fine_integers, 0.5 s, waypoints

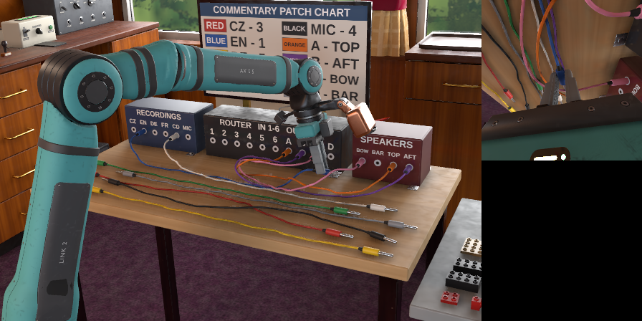R 804 -104 76, 8 -22 -97, 93 36 0, 13. Camera -293 -977 648, 64 68 -36, 71 -70 -5
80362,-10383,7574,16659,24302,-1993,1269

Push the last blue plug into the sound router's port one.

77624,1881,12866,10872,27183,-1222,29
